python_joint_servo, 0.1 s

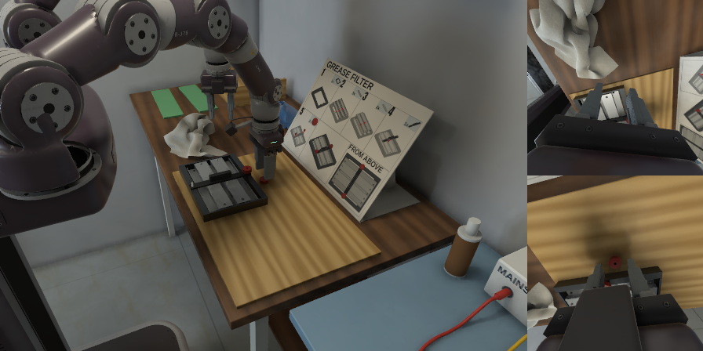R joints -29 71 12 59 0 39 29, 507 57 54, 0 0 -100, -1 -100 0, 44. L joints 9 34 32 87 0 26 -125, 461 251 143, 1 0 -100, 90 -44 1, 44. Torso joints 805. Base. Camera 140 -712 613, 35 75 -56, 91 -43 0
right.servo_j([-0.503, 1.231, 0.208, 1.026, -0.001, 0.678, 0.509])
right.gripper.move(0.044)
left.servo_j([0.152, 0.594, 0.553, 1.526, 0.003, 0.458, -2.185])
left.gripper.move(0.044)
torso.move(0.805)
base.move(0.000, 0.000, 0.000)

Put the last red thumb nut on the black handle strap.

right.servo_j([-0.507, 1.281, 0.208, 0.992, -0.001, 0.660, 0.514])
